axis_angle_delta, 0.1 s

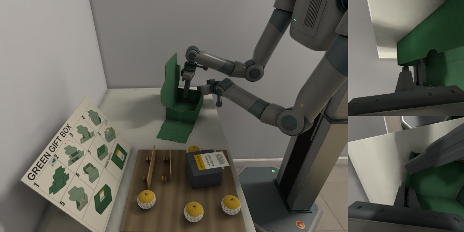R 558 -283 39, 13 -4 -99, 31 95 0, 8. L 480 -254 99, 36 -83 -42, 91 42 -5, 0. Base. Camera 635 897 689, 0 -83 -56, -100 1 -1

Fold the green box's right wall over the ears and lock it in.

right position: 0.0 0.1 -1.2; rotation: 0.89 0.32 0.31 0.1; gripper: 0.8
left position: 0.1 0.3 -1.9; rotation: 0.97 0.23 0.00 0.4; gripper: 0.0
base: 0.0 0.0 0.0
